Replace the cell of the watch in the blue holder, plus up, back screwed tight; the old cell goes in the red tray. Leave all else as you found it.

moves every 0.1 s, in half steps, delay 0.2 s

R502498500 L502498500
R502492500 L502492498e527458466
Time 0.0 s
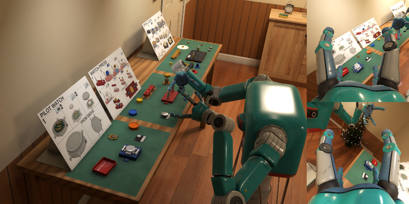C530 R550717670504506400402520497126t500427623i572500623m500572623r428500623e606757723 L543690580439507579571459558126t500573623i573500623m500427623r427500623e579739488

R502480498e502482502 L502480498e537430454
R505462497e504464503 L504464499e520442477
R502452500e504452503 L504452501e502458500
R500446502e500448502 L502444500e495458507
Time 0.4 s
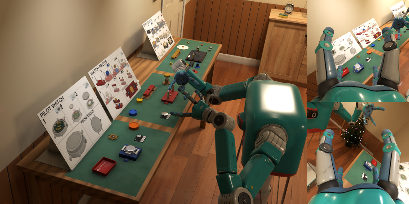C530 R550714670504506400402520497126t500427623i572500623m500572623r428500623e606755723 L543687580439507579570459558126t500573623i573500623m500427623r427500623e583731483

R502448500e500452502 L502448500e495460507
R502454498e502456500 L502456500e497464504
R502458500e502458500 L502456500e499466504
R502458500e502458500 L500458498e499466504
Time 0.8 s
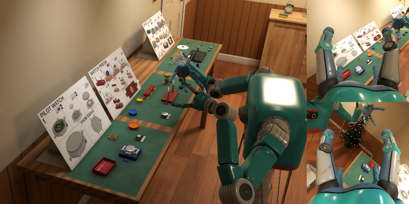C530 R550702670504506400402520497126t500427623i572500623m500572623r428500623e606742723 L543675580439507579571459558126t500573623i573500623m500427623r427500623e582719484

R502460500e502460500 L500460498e501468504
R500460498e502460498 L502460500e499468504
R500464498e504462499 L502464500e501470504
R502476500e506470499 L502476500e504482503
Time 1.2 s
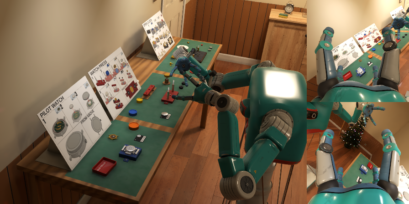C530 R550694670504506400402520497126t500427623i572500623m500572623r428500623e607733723 L543667580439507579571459558126t500573623i573500623m500427623r427500623e582711484

R502490500
hold
hold
hold
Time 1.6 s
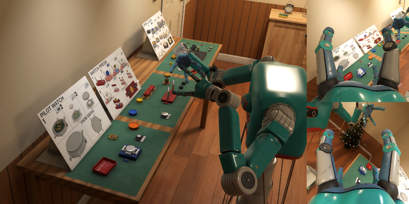C530 R550691670504506400402520497126t500427623i572500623m500572623r428500623e607729723 L543664580440507579570458558126t500573623i573500623m500427623r427500623e582709485

hold
B502500501
B510500504
B522500511
B534501518
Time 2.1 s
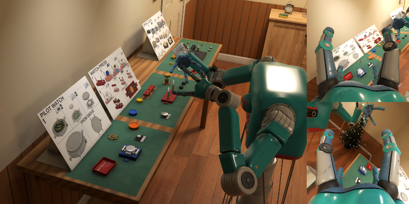C530 R550691670504506400402520497126t500427623i572500623m500572623r428500623e607729723 L543664580439507579571459558126t500573623i573500623m500427623r427500623e582709485

B545501524
L496498499 B554501527
R500498500 B560502528
B563503528
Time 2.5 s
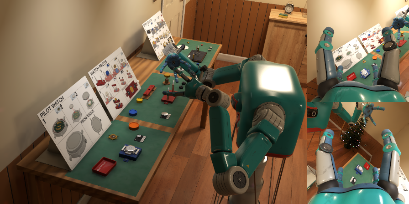C530 R530691668509506401402520492126t500427623i572500623m500572623r428500623e580729724 L528664578435507576567459561126t500573623i573500623m500427623r427500623e570709485

B562504526
B557504520
B551505511
B542505505
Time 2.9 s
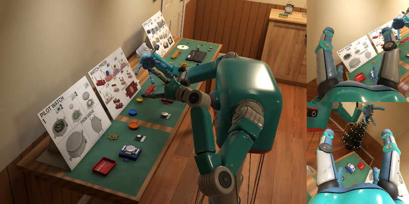C530 R498691661520506402404520482126t500427623i572500623m500572623r428500623e543729722 L505664571428507569560458568126t500573623i573500623m500427623r427500623e559709483

B530506497
B516506488
hold
hold
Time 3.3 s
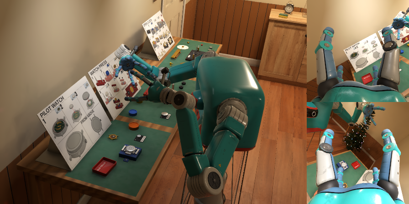C530 R480691656525506403405521476126t500427623i572500623m500572623r428500623e526729721 L492664566424507565556458571126t500573623i573500623m500427623r427500623e550709482

hold
hold
hold
hold
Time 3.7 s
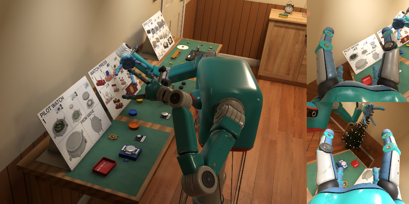C530 R482691658523506403404520479126t500427623i572500623m500572623r428500623e528729722 L491664569426507566558459570126t500573623i573500623m500427623r427500623e548709483

hold
hold
hold
hold
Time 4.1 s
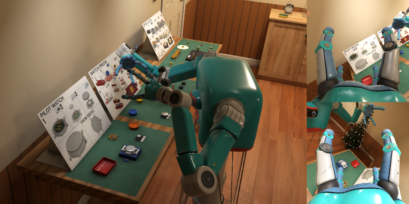C530 R482691658522506403404520479126t500427623i572500623m500572623r428500623e528729722 L491664569426507567559459570126t500573623i573500623m500427623r427500623e548709483

Li501500499r499500499 B500500500
Li507500497r493500497
Li514500493r486500493
Li514500492r486500492
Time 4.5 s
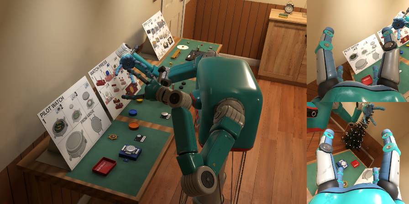C530 R482691658522506403404520479126t500427623i572500623m500572623r428500623e528729722 L491664569426507567559459570126t500573623i573500623m500427623r427500623e548709483

Li514500491r486500491
Li511500492r489500492
Li509500493r491500493
Li506500495r494500495
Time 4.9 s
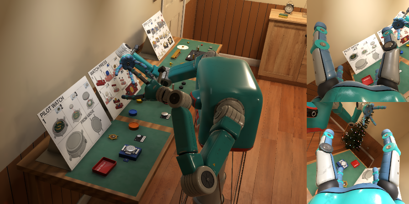C530 R481691658522506403404520479126t500427623i572500623m500572623r428500623e528729722 L491664569426507567559459570126t500573623i588500615m500427623r412500615e548709483

hold
R503504494504502501500t500508500i492500500m500492500r508500500 L496508499496498499500t500492500m500509500
R503514484512504500500t500512500i488500500m500488500r512500500 L489528496491496496500t500488500m500512500
R503526472522506500500t500511500i489500500m500489500r511500500 L477552494483494493500t500489500m500511500
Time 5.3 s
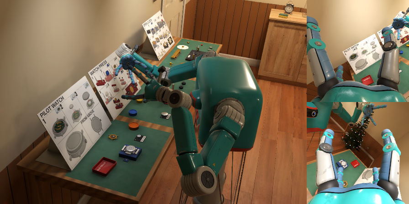C530 R481691658522507403404520479126t500428623i572500623m500572623r428500623e528729722 L491664569426507566558459570126t500572623i596500609m500427623r404500609e548709483

R505536460531506500500t500509499i490500499m500490499r510500499 L467570492476492489500t500491499m500510499
R506544454537508499500t500506500i490500500m500490500r510500500 L461580491472490487500t500493500m500511500
R506546454536510501500t500505500i489500500m500489500r511500500 L459584490470490486500t500494500m500511500
R506544454536510501500t500505500i488500500m500488500r512500500 L459584490470490488500t500495500m500512500
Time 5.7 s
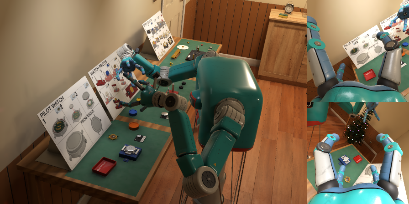C530 R482699651518525405404524488103t500441623i558500623m500558623r442500623e528727723 L485677567423521561552466578104t500559623i596500609m500442623r404500609e550709482

R506544454536508501500t500506500i489500500m500489500r511500500 L459584488472488489500t500494500m500512499
R504544454536508501500t500508500i489500500m500489500r511500500 L461584491472488487500t500493500m500512496
R504546454537510499500t500508500i488500500m500488500r512500500 L461584491472490487500t500492500m500509495
R507546452536510501500t500509500i490500500m500490500r510500500 L461584491472490487500t500492500m500506495
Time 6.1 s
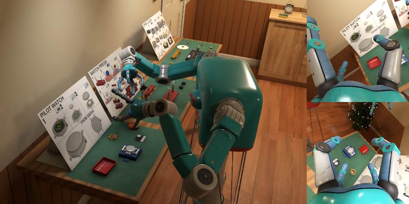C530 R483710642512550414403525501084t500448623i545500623m500545623r455500623e525724722 L475697565422540547543480588083t500552623i596500609m500455623r404500609e547709484

R507546452536508501500t500508500i495500500m500495500r505500500 L461584491472490489500t500492498
R507544452536508501500t500511500i496500500m500496500r504500500 L459582490470490488500t500492495m500501498
R507544452536510501500t500504499i493500498m500493498r507500498 L459584490470490486500t500495496
R505546452536510501500t500514496i477500492m500477492r523500492 L461582493472488489500t500496495
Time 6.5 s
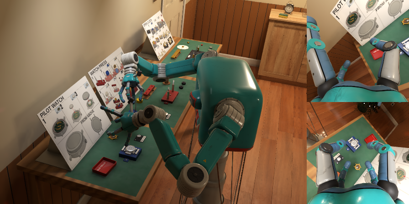C530 R484721632507572431404523514064t500458623i536500624m500536623r464500624e519719716 L466716563423556531535496594065t500542622i596500609m500463618r404500609e541712488

R505546452537508499500t500502500i498500500m500498500r502500500 L463578493474490489500t500496500i499500501m500507498r501500501
R507544452537508499500t500513497i487500496m500487496r513500496 L467568492477492490500t500499499i501500500m500499500r499500500
R507544452536510501500t500498502i512500504m500512504r488500504 L475554493481492492500t500500499m500499500
R507546452536510501500i509500502m500509502r491500502 L486532497487494496500
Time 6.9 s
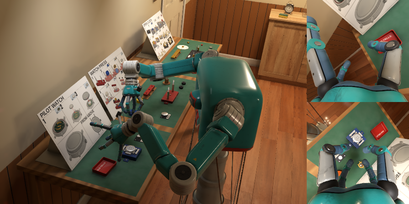C530 R485732622503588453405518526043t500468622i524500621m500524621r476500621e514714703 L457735560428568512528513595057t500536618i596500609m500466616r404500609e534716495

R507546452536508501500 L496512499t500500499
R505546452535508500500
R505544452535508500500
R505538460530508501500
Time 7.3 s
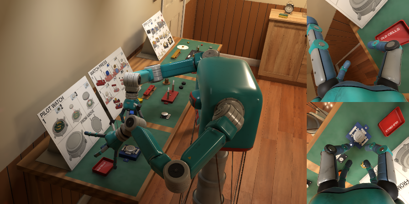C530 R485743612501598478407509536052t500467623i532500623m500532623r468500623e511709686 L454741560429571504526520595059t500537617i595500609m500464617r405500609e532717498

R505528470522506500500
R504518480514504501500
hold
hold
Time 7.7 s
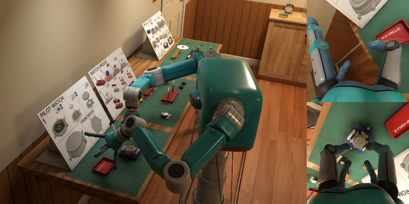C530 R486752604501600498409501542053t500466623i533500623m500533623r467500623e513706671 L454741559429571505526519595059t500536617i595500610m500464617r405500610e532717498

hold
hold
hold
hold
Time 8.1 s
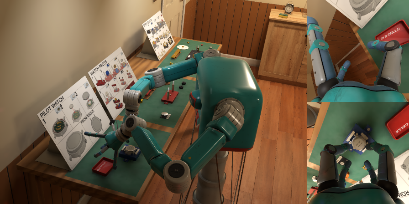C530 R486752604500600500409500542053t500466623i533500623m500533623r467500623e513706671 L454741559429571505526519595059t500536617i595500610m500464617r405500610e532717498

L502496500
R504496499 L502494500
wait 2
R502496500
hold
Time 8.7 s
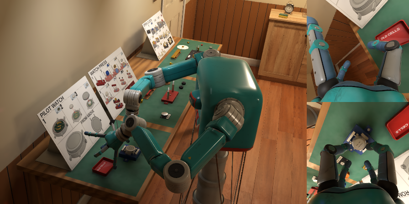C530 R486752604500600500409500542053t500466623i533500623m500533623r467500623e513706671 L454741560429571505526519595059t500536617i595500610m500464617r405500610e532717498

R500500500
R500518498
R501538496
R499552494
R499554496
R500540498
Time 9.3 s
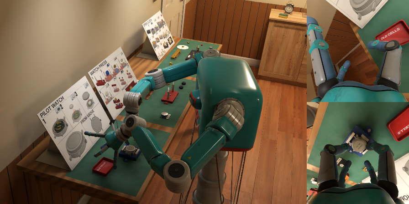C530 R486758603500600500409500542053t500466623i533500623m500533623r467500623e514710670 L454741560429571505526519595059t500536617i595500610m500464617r405500610e532717498

R500524500
R502510500
hold
hold
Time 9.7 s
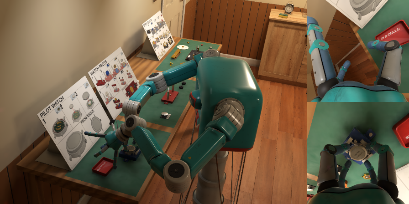C530 R486766603500600500409500542053t500466623i533500623m500533623r467500623e515713669 L454741560429571505526519595059t500536617i595500610m500464617r405500610e532717498

hold
hold
Rt500505500i495500500m500495500r505500500
hold
Rt500505500
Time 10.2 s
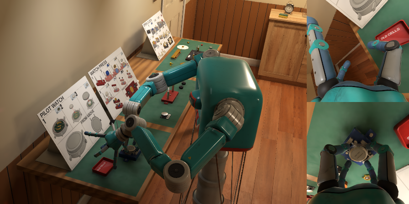C530 R486766603500600500409500542052t500467623i533500623m500533623r467500623e515713669 L454741560429571505526519595059t500536617i595500610m500464617r405500610e532717498

Rt500505500i495500500m500495500r505500500
Rt500505500i495500500m500495500r505500500
Rt500502500i498500500m500498500r502500500
Rt500503498i495500498m500495498r504500498
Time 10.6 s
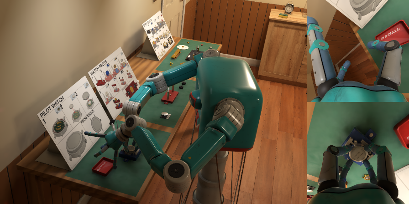C530 R486766603500600500409500542042t500473623i528500623m500528623r472500623e515713669 L454741560429571505526519595059t500536617i595500610m500464617r405500610e532717498

Rt500505498i492500497m500492497r507500497
R502498500500476500500
R502498500500436500500t500505499i492500498m500492498r507500499
R502502500500408498500t500504499i493500498m500493498r507500498
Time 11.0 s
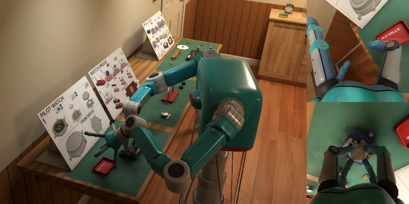C530 R486766603500600500407500536034t500477622i524500622m500524622r476500622e515713669 L454741560429571505526519595059t500536617i595500610m500464617r405500610e532717498

R502502498500398498500t500504499i491500498m500492498r508500498
R504502499500396500500t500505498i490500497m500491497r509500497e494484501
R504502499500396500500i489500496m500490496r510500496
R504502501500394498500
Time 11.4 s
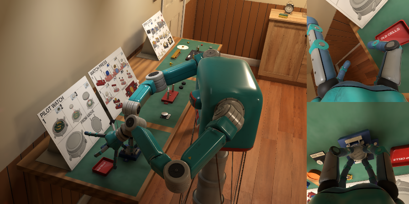C530 R485765603500600500406500467032t500478622i524500622m500523622r477500622e514710670 L454741560429571505526519595059t500536617i595500610m500464617r405500610e532717498

R504502501500396498500
R504502501500396500500
R504502501500396500500
R504502501500396500500
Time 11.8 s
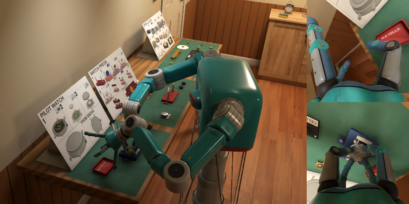C530 R485765603500600500447500415032t500478622i524500622m500523622r477500622e513708670 L454741559429571505526519595059t500536617i595500610m500464617r405500610e532717498

R504502501500396500500
R504502501500396498500e497488495
R504502501502396498500
R504502501500396500500
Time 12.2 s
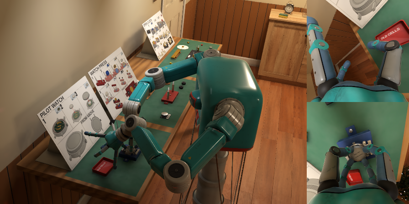C530 R485765603500600499530499405032t500478622i524500622m500523622r477500622e513705670 L454741560429571505526519595059t500536617i595500610m500464617r405500610e532717498

R504502501500396500500
R504502501500396500500
R502502500500398500500
R502504500500396500500
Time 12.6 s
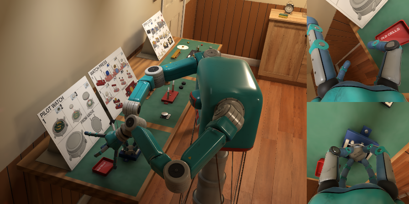C530 R486765603500600500588500452032t500478622i524500622m500523622r477500622e512704670 L454741559429571505526519595059t500536617i595500610m500464617r405500610e532717498

R502504500500396500500e498490500
R502504500500396498500
R502504500500396498500
R502504500500396500500
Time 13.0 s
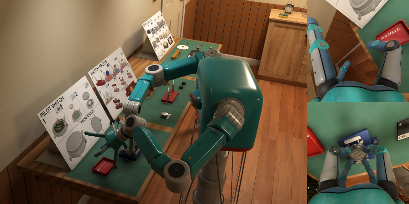C530 R486765603500600500597500526032t500478622i524500622m500523622r477500622e512702669 L454741560429571505526519595059t500536617i595500610m500464617r405500610e532717498

R502504500498398500500
R502504500500420500500
R502504500500460500500
hold
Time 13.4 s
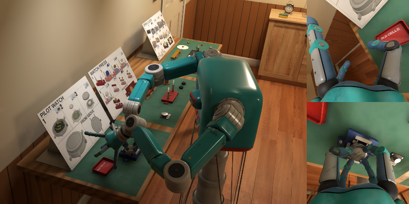C530 R486765603500600500557500582032t500478622i524500622m500523622r477500622e512701670 L454741560429571505526519595059t500536617i595500610m500464617r405500610e532717498

hold
hold
Rt500501499i494500498m500495498r506500498
Rt500494501i503500500m500503500r497500500
